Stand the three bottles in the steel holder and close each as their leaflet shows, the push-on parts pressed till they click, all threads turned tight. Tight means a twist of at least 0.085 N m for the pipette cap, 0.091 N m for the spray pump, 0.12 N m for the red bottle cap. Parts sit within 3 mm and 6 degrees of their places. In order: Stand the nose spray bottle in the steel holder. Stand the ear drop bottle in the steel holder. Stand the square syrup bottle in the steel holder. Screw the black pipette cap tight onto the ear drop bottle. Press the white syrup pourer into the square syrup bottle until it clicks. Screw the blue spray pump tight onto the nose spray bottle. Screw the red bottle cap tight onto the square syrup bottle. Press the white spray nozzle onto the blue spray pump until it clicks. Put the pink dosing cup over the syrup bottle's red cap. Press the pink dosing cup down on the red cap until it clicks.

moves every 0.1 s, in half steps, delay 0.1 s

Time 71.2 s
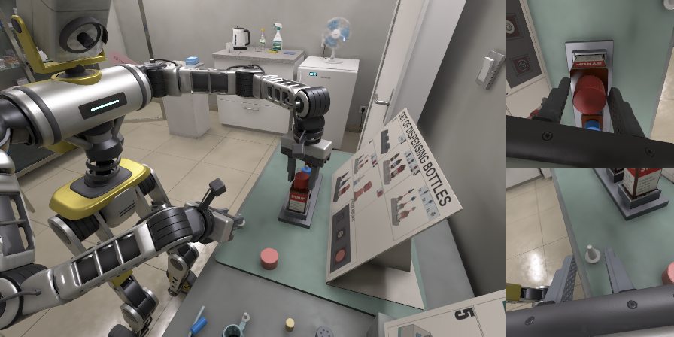C534 R492616364541557571586500450036e403609310 L536605382500600500413500550048e502558446

L501500498500380500500
L500500500500378500500
L500502500500380500500
L500502500500380500500
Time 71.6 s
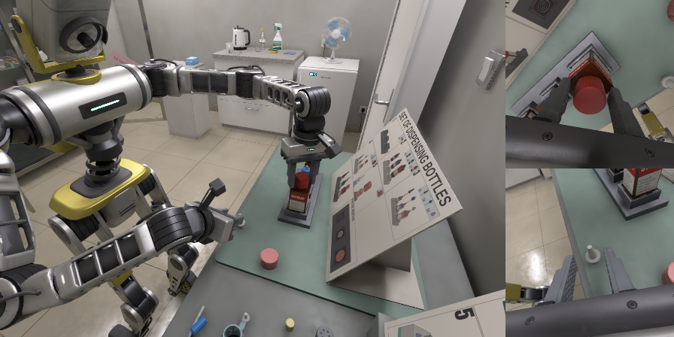C534 R492616364541557571586500450036e403609310 L536605382500600500407500463048e502558445

L500500500500380500500
L500498500500380500500
L500500500500380500500
L500500500500380500500
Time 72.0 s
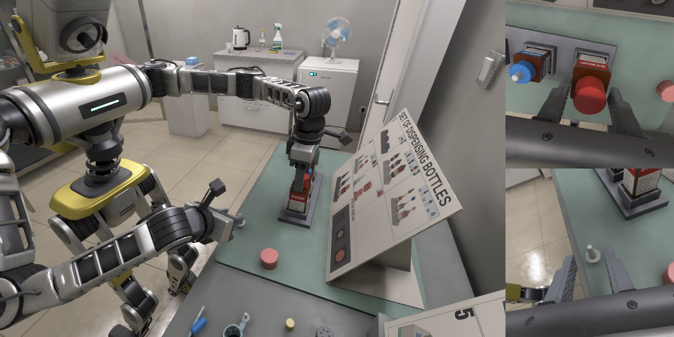C534 R492616364541557571586500450036e403609310 L536605382500600500471500404048e502559445

L500500500500380500500e499498504
L500500500500380500500
L500500500500380500500
L500502500500388500460
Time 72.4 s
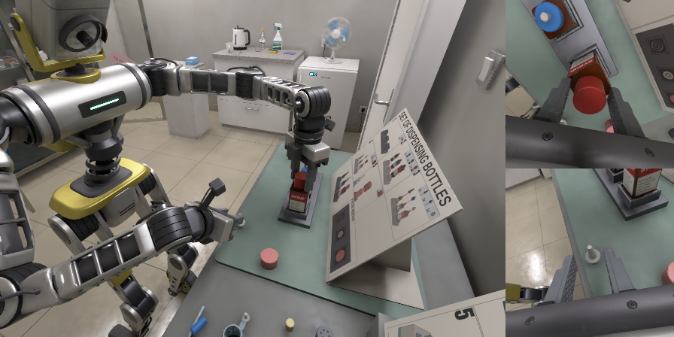C534 R492616364541557571586500450036e403608310 L536605382500600500557500418048e502559445

L500500500500430500460
L500500500500474500460
L500500500500496500490
L500500500500508500490
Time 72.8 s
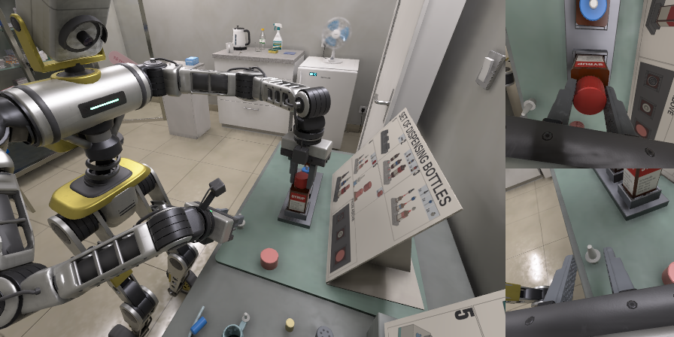C534 R492616364541557571586500450036e403608310 L536605382500600500586500449035e502559445

L500500500500550500490
L500500500500594500500
L500500500500616500500
L500500500500620500500
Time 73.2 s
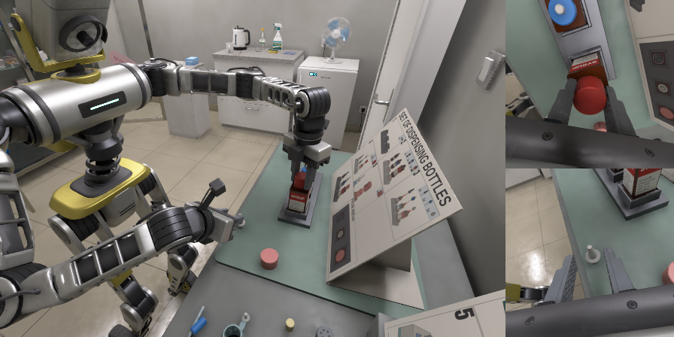C534 R492616364541557571586500450036e403608310 L536605382500600500553500415035e502559445

L500500500500620500500
L500500500500620500500
L500500500500620500500
L502500501500620500500
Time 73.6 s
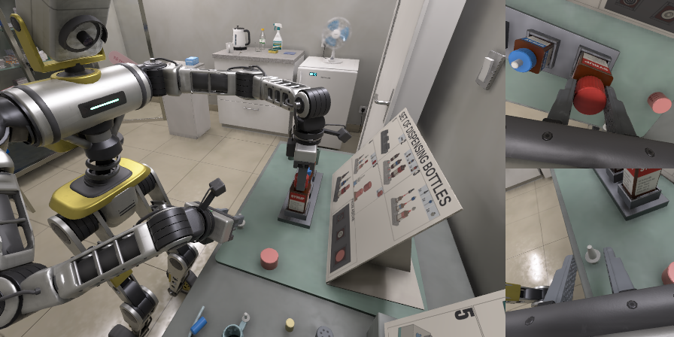C534 R492616364541557571586500450036e403608310 L536605382500600500467500405035e502558445

L502500501500620500500
L500500500500620500500
L500500500499620497500
L500500500498622499500
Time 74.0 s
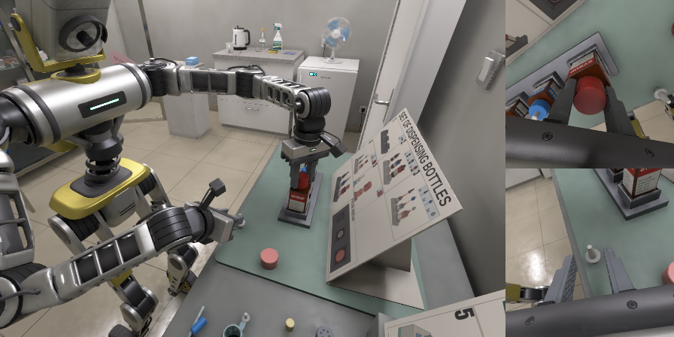C534 R492616364541557571586500450036e403608310 L536605382500600500406500466035e502558445

L503500499500622500500
L501500498500620500500
L500500500501620498500
L500500500500620500500
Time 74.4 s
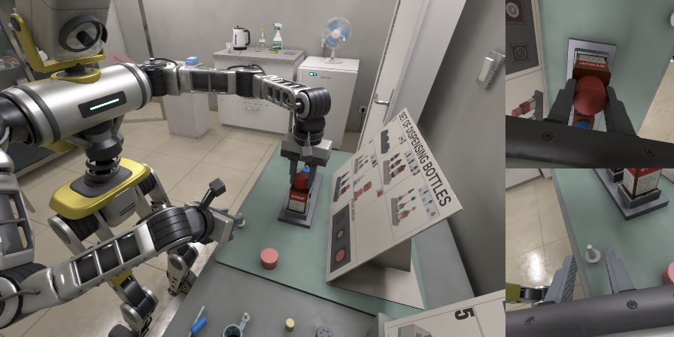C534 R492616364541557571586500450036e403608310 L536605382500600500415500553035e502557446

L502500501500620500500
L501500498500620500500
L500500500500620500500
L501500498498622499500
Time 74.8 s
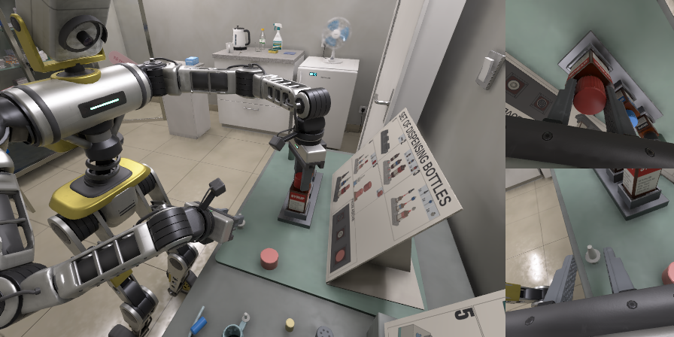C534 R492616364541557571586500450036e403608310 L536606382500600500488500599035e502557446

L500500500498622499500
L500500500500616500500
L501500498500576500500
hold
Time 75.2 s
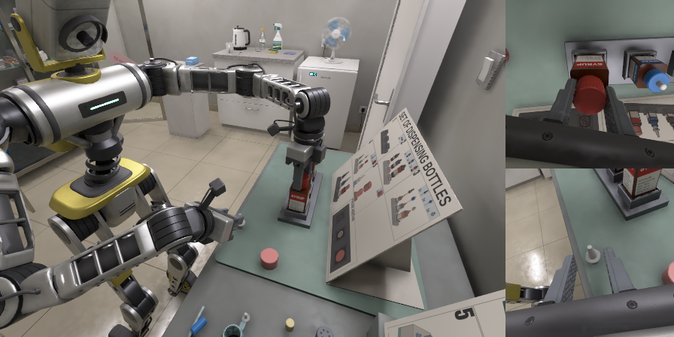C534 R492616364541557571586500450036e403608310 L536606382500600500564500577035e502557446

hold
hold
R507516513 L500500500500504500514
R512532523
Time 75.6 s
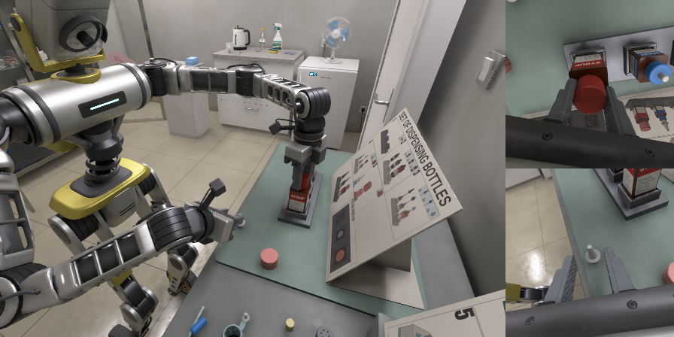C534 R492616364542557571586500450036e403608310 L536606382500600500568500573039e502557446

R514538528
R515534526 L499496502
R512526521 L499476502
R508518513498500499464 L501454504498494499500
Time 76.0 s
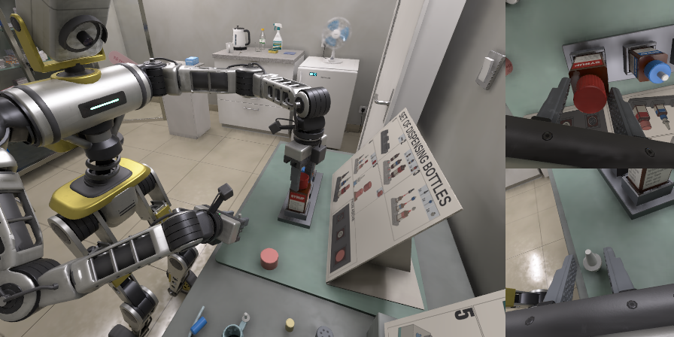C534 R495624370541557571587500450036e405611314 L536605382500600500569500572049e502556446

L503442518490470499500
R501502503 L504444539479444500500
L509462559472428502500
L510484568469420505500
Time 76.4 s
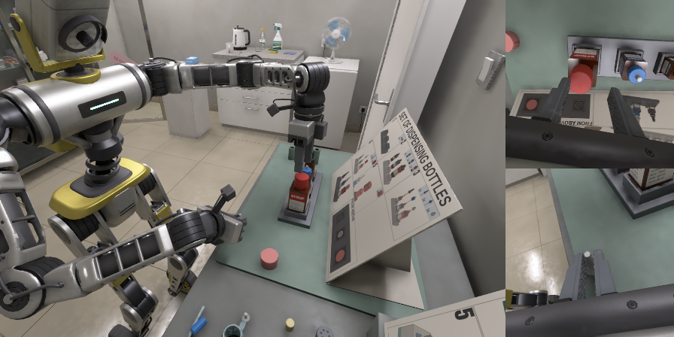C534 R496626371541557571587499450011e406611315 L537593388502599489546509589049e502553454

L509498566465418510500
R500496500 L510500562464420514500
R500474500 L510502562464422520500
R505450504 L509502559463424524500
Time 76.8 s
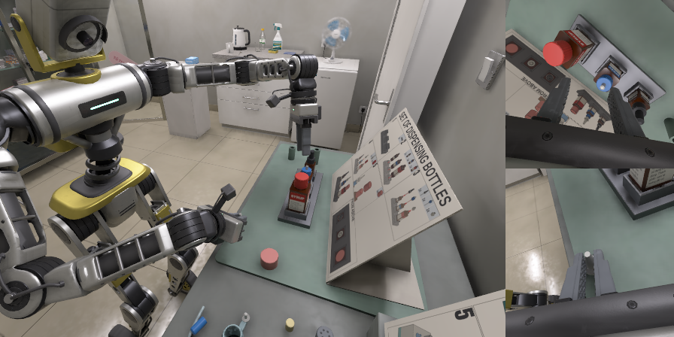C534 R496625372541557571587500450011e406611315 L539592402507594467487534593049e498557477

R520430515 L507502557461426530500
R540420532502502501500e564472516 L507502557460428534500
R560422548500506500500e578468533 L509502559461430538500e448502572
R576430558500512500500 L510502562460432540500
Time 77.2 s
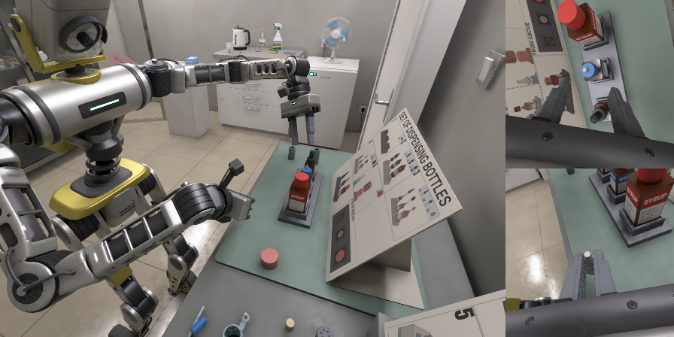C534 R503610376542557570586500449011e414607315 L541593415511583446433547558049e489561495

R587440563500524500500 L509500564459436544500
R593448565500534500500 L508500568458440548500
R597456566501542498500 L510500568460446548500
R597462564501544498500 L510498568465454545500
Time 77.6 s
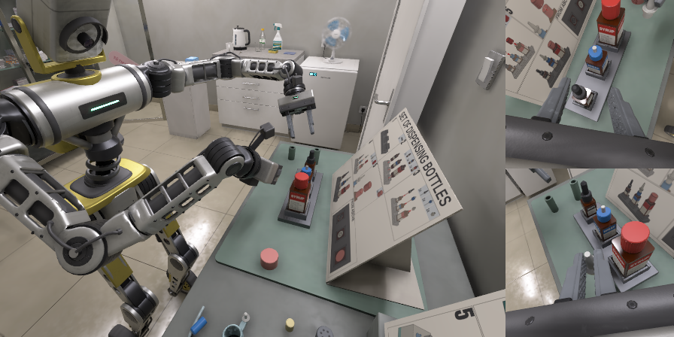C534 R522597389554558561575500434011e431597326 L543592429515568428404527506049e477560509

R591472562501540498500 L509498559472466537500
R581484557500534500500e544444573 L506498548479476527500
R562504543500526500500e531450549 L502500526488488513500
R543518524501516498500e518466529 L500500508496496505500
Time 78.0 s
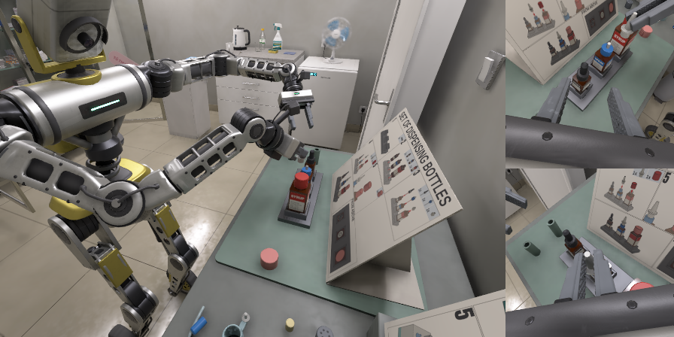C534 R540592402568558544554500416011e443586342 L545592441517558420402501480049e470558514

R522516509501508498500e507486513
hold
R500502500
hold
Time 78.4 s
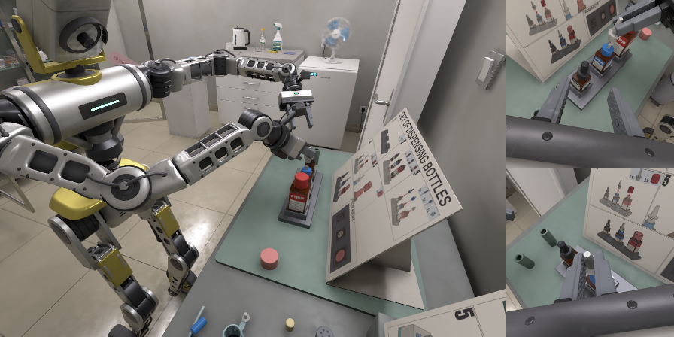C534 R544594405571557541550500413012e445581346 L545592441517557420402500479049e470558515

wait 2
R501508498
R501516498e500500494
R501518498e499496489
R501514498e500496492
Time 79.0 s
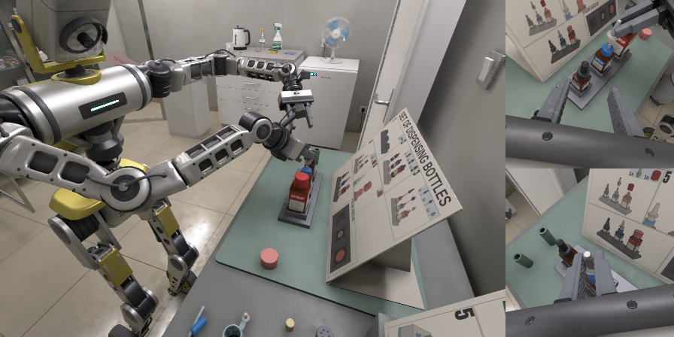C534 R544596404571557541550500413012e445582346 L545592441517557420402500479049e470558515

R500512500
R500514500
R500514500
R500516500
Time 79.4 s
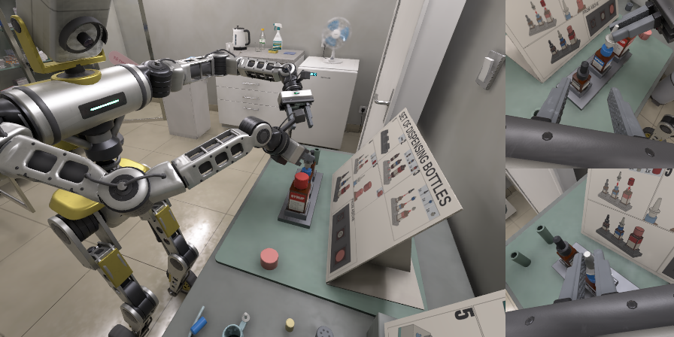C534 R544599404571557541550500413012e445582345 L545592441517557420402500479049e470558515

R500516500
R498520499
R500528500
R500536500
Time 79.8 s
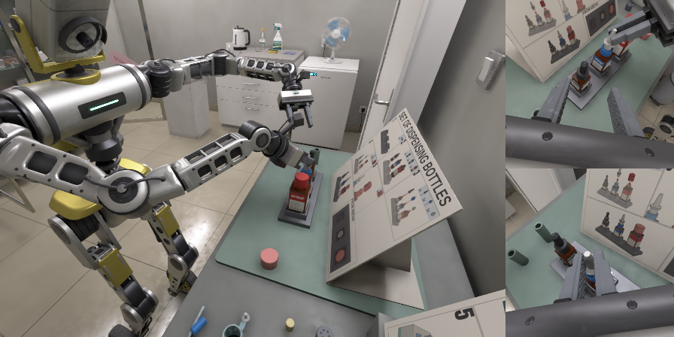C534 R544600404572556541550499413012e444583345 L545592441517557420402500479049e470558515

R501544498
R501548498
hold
R501540498
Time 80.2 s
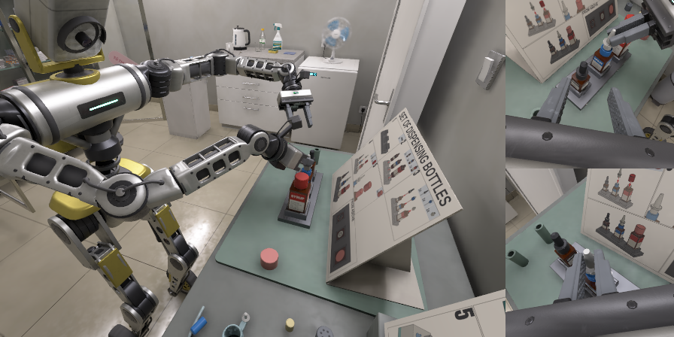C534 R544601404574553542550499413012e444584344 L544592441517557420402500479049e470558515

R503528499
R503512499
R502500501
R502492501
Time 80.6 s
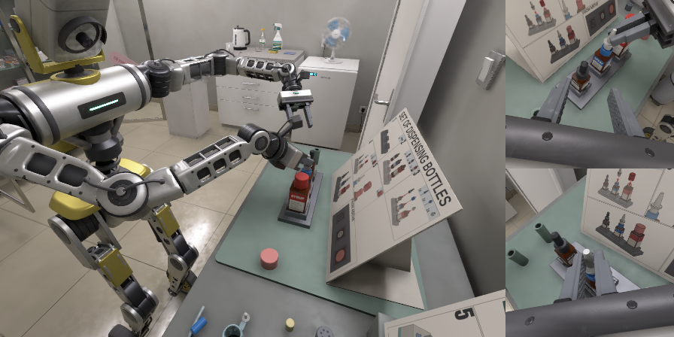C534 R544601404572555541550500413012e444584344 L545592441517557420402500479049e470558515

R500490500
hold
hold
hold
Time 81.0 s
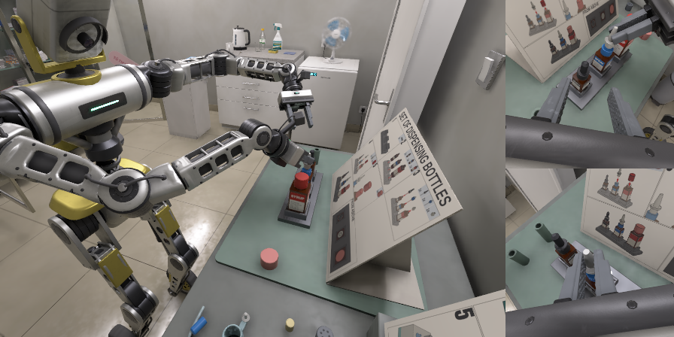C534 R544600404571557541550500413012e445582345 L545592441517557420402500479049e470558515

R500506500
R500514500
R500520500
R500522500
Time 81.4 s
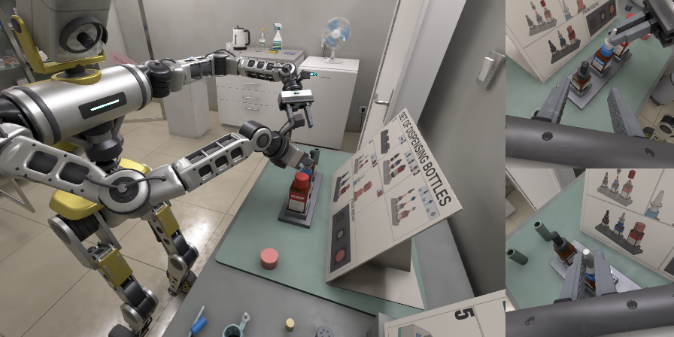C534 R545601404571557541550500413012e445583345 L545592441517557420402500479049e470558515

R501530498
R501538498
R502544501
R503550499
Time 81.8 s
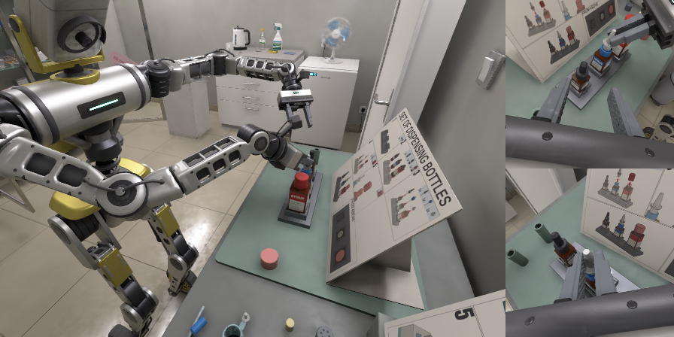C534 R544601404573554542550499413012e444584344 L544592441517557420402500479049e470558515

hold
R503546499
R502532501
R502518501
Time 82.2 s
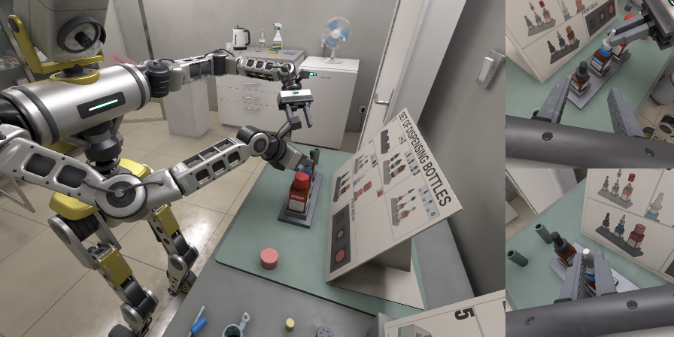C534 R544602404574553542550499413012e444585344 L544592441517557420402500479049e470558515

R502506501
R502496501
R500494500
hold
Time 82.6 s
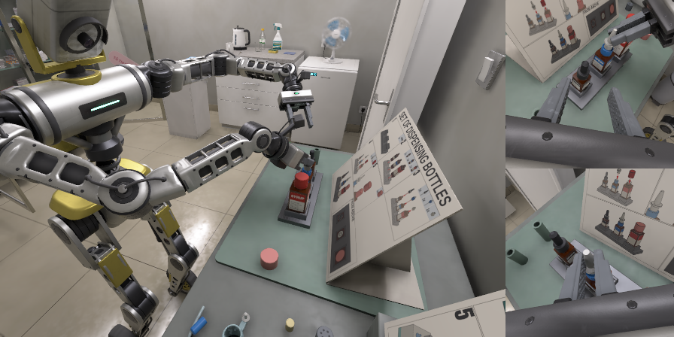C534 R545601404571557541550500413012e445583345 L545592441517557420402500479049e470558515

R500498500 L500500500
hold
hold
R500504500
R500508500
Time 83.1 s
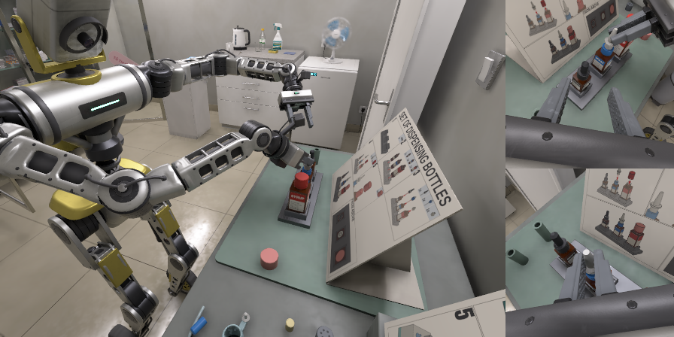C534 R545601404571557541550500413012e445582345 L545592441517557420402500479049e470558515

R500508500
R500504500500500500518
hold
hold
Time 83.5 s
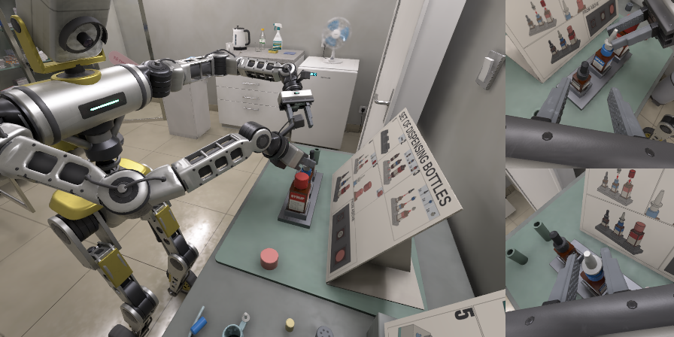C534 R544602404571557541550500413030e445583345 L545592441517557420402500479049e470558515

hold
R498498499
R486484491
R473466479
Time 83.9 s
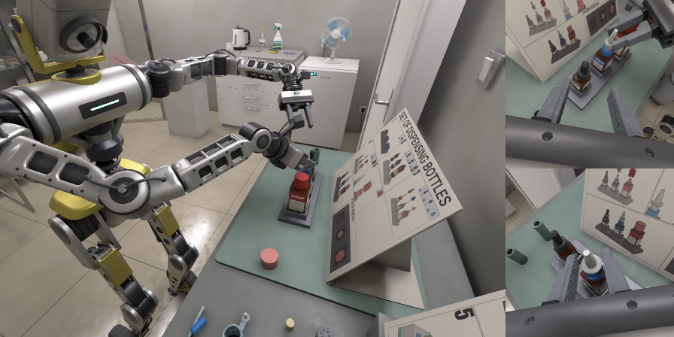C534 R544602404571557541550500413030e444583345 L545592441517557420402500479049e470558515

R460452462
R452450445500500500534
R447464422499502502500
R443482407499504502500
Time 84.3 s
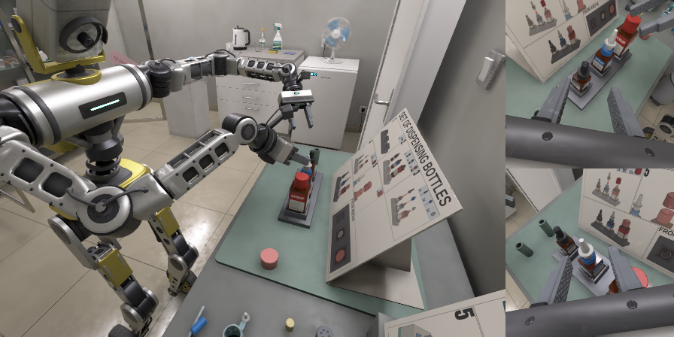C534 R535592395572557541549500413061e442583333 L545592441517557420402500479049e470558515

R442502398499512504500
R445518397498522508500
R446534397497530510500
R448546398496536511500e444532453
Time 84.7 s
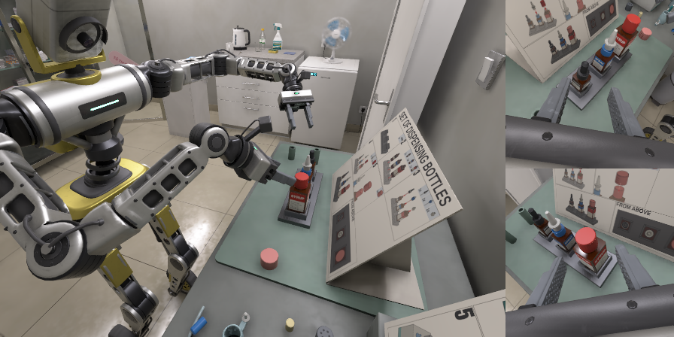C534 R522593373574560531539500408064e431587316 L545592441517557420402500479049e470558515

R450558398496538511500
R455564404496536511500
R459568416497532510500
R469566433500526508500
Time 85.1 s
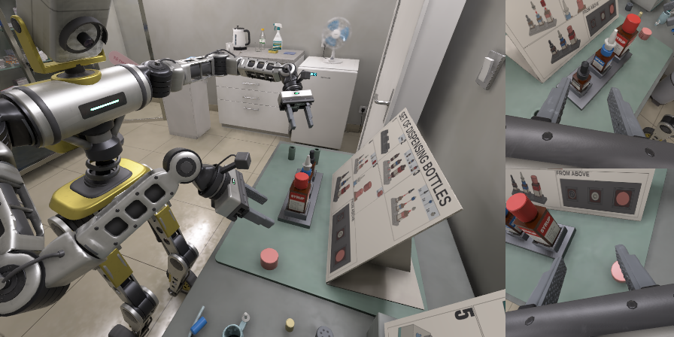C534 R511605352574566510513500401064e418594307 L545592441517557420402500479049e470558515

R481560452500520508500
R493548468499514504500
R498530485499506502500
hold
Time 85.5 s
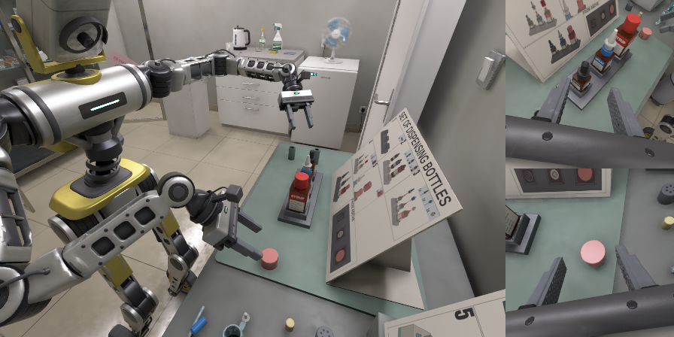C534 R508617343572569500500500400064e411599305 L545592441517557420402500479049e470558515

hold
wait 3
R501498503
hold
R502500501
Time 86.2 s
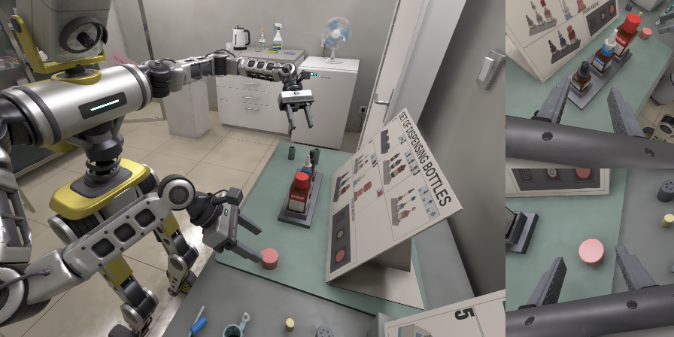C534 R508617343572569500500500400064e410599305 L545592441517557420402500479049e470558515

hold
hold
R508512500
R517526499
R523538499
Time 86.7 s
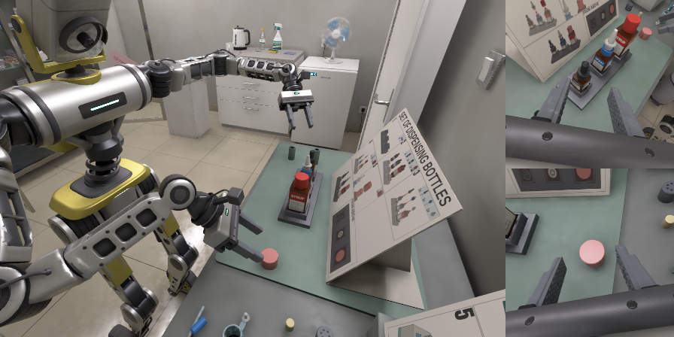C534 R509618343572569500500500400064e411599305 L545592441517557420402500479049e470558515

R525538500
R523534501
R518528502
R513520500
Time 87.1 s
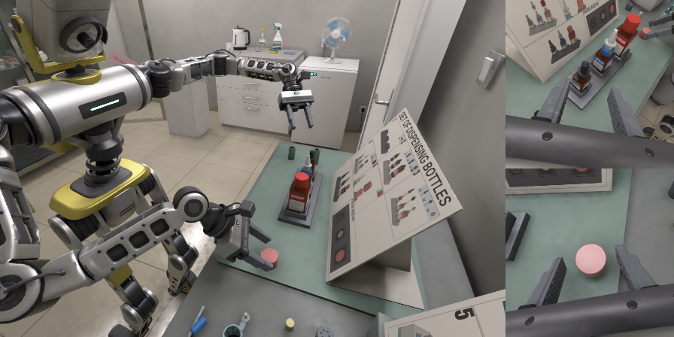C534 R514626343572569500500500400064e413601308 L545592441517557420402500479049e470558515

R508512500500500500460
R503506499500500500460
R500502500500500500460
R500500500500500500490
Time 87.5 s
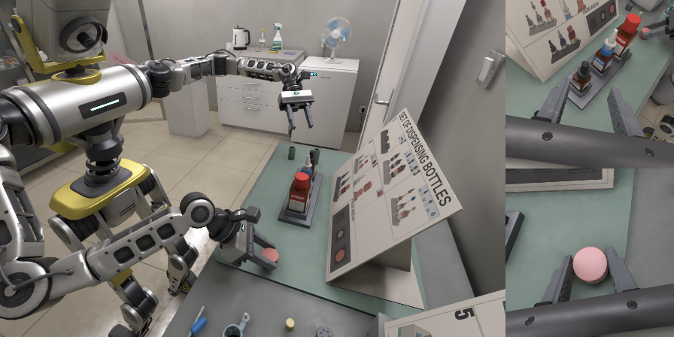C534 R516629343572569500500500400040e413602310 L545592441517557420402500479049e470558515

R500496500500500500490
R501474503500498500490
R505444506500492500490
R511420524500480500500
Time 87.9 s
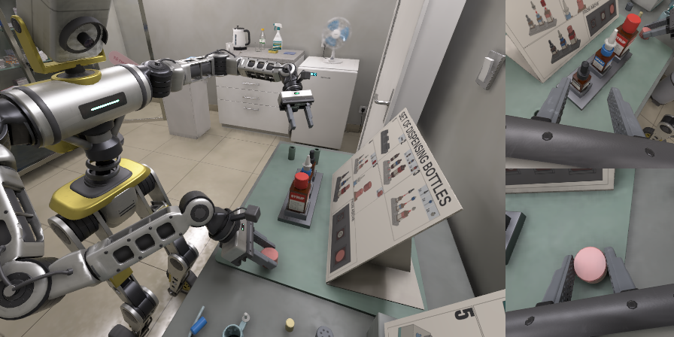C534 R516627343572569500500500400038e414601309 L545592441517557420402500479049e470558515

R521406546500466500500
R534406572500456500500
R542412587500450500500
R547420597500452500500
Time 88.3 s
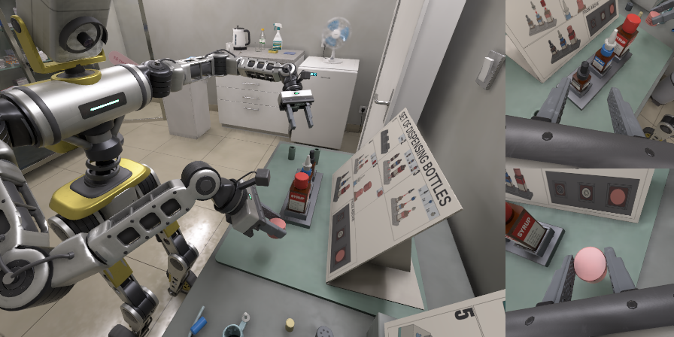C534 R521608352570569517523500403038e423591309 L545592441517557420402500479049e470558515

R548428599500460500500
R549440597500478500500
R548456588
R538484566501500498500
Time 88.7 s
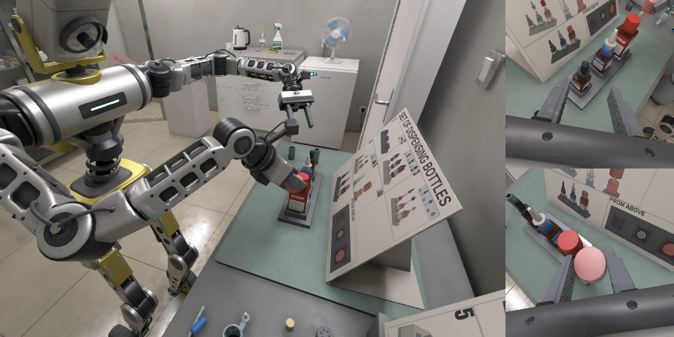C534 R532592373562570535549500413038e438579321 L545592441517557420402500479049e470558515

R526508544501500498500
R512512521
hold
hold
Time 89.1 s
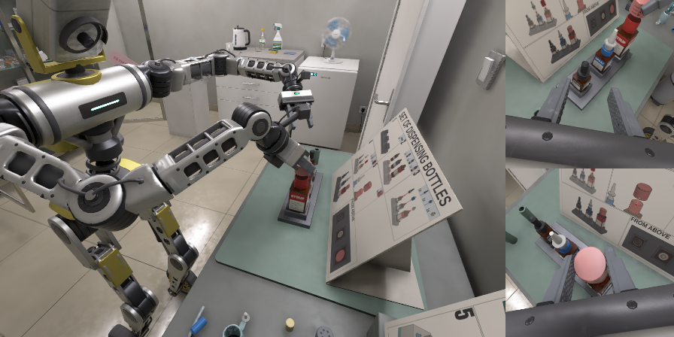C534 R538591384562569536550500413038e443575331 L545592441517557420402500479049e470558515

hold
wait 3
R501502498
hold
hold
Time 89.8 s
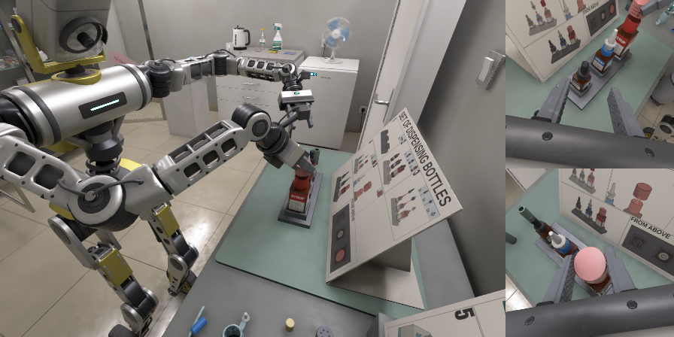C534 R538592384563569536550500413038e443576330 L545592441517557420402500479049e470558515

hold
R500506500
R500514500
R500520500
R500520500
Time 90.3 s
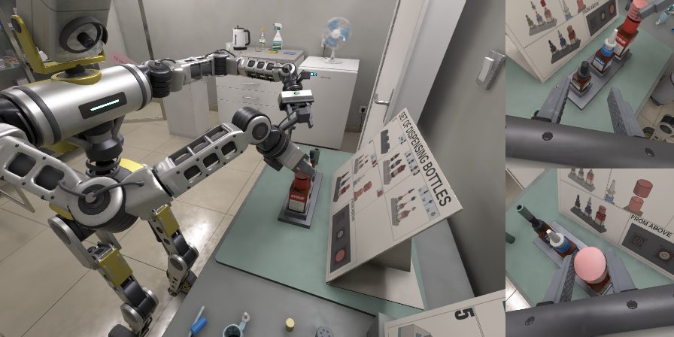C534 R538594384563569536550500413038e443576330 L545592441517557420402500479049e470558515

R500518500
R500520500
R502520501
R500516500
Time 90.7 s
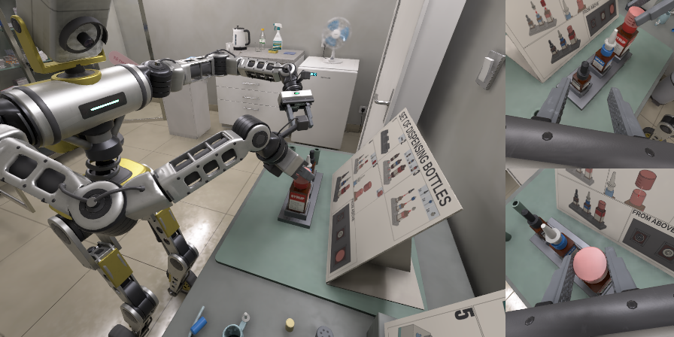C534 R538598384563569536550500413039e442578330 L545592441517557420402500479049e470558515

R500514500
R500512500
hold
R500502500500500500517
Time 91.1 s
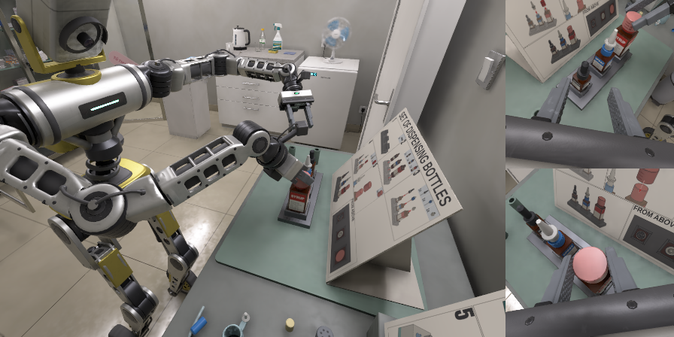C534 R538600384563569536550500413040e442580330 L545592441517557420402500479049e470558515

hold
hold
hold
R500496500
R500484500
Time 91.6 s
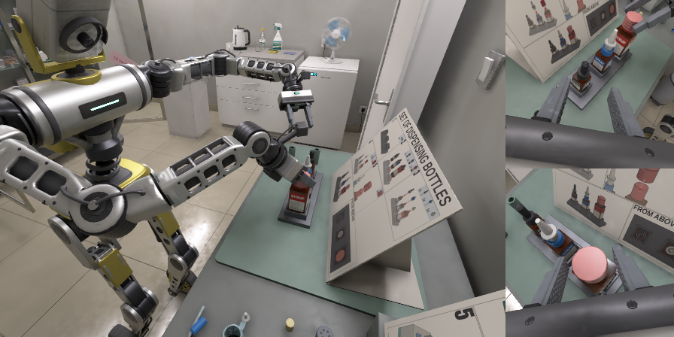C534 R538601384563569536550500413057e442580330 L545592441517557420402500479049e470558515

R498472499
R496468499
R499474497500500500460
R500484500500500500460
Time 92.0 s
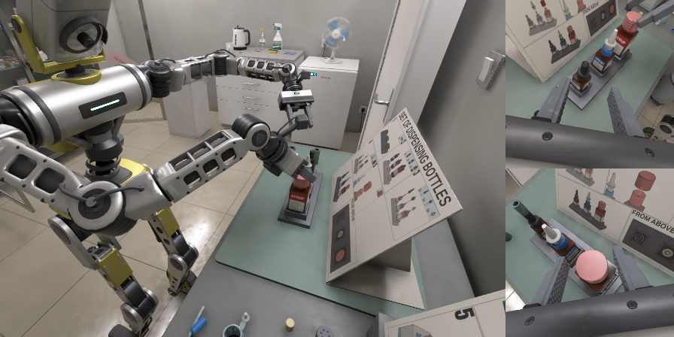C534 R537596383563569536550500413057e442578330 L545592441517557420402500479049e470558515

R499496502500500500461
hold
hold
R501506498
